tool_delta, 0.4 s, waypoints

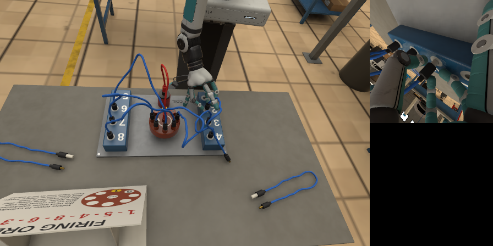R 165 649 514, 38 72 -58, 81 5 59, 30, tips 0 -24 146, 107 -35 135, 13 18 146, -14 19 146, -109 -36 133. Base. Camera 1537, 10 84 54, 99 -12 0

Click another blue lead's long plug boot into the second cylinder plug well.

R499500500500500500504t500499500i507498493m502502501r499501500l495499496 B500500500
